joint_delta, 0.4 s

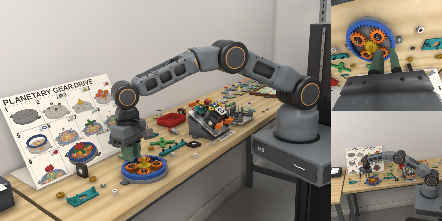R joints 8 55 54 0 72 59, 660 -89 80, 0 -1 -100, 92 38 -1, 18. Torso joints 475. Base. Camera 951 747 482, -43 -86 -29, -88 46 -7

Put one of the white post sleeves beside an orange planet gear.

R546333779500386423506 B500500500
